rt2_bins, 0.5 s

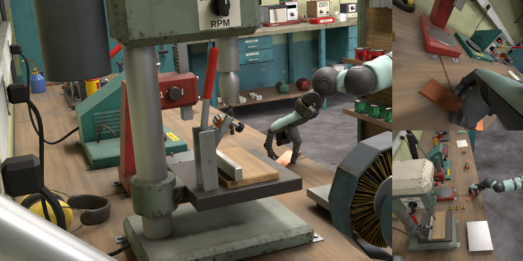R 571 -115 895, 2 0 -100, 68 -73 1, 34, tips 14 21 124, 22 69 125, 5 69 125, -11 40 59, -27 38 54. Base. Camera 1188 1118 1361, -28 -92 -26, -95 31 -8

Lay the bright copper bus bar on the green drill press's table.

0 128 127 156 131 126 137 205 128 128 128 128 128 128 128 128 128 128 129 126 128 129 127 128 128 128
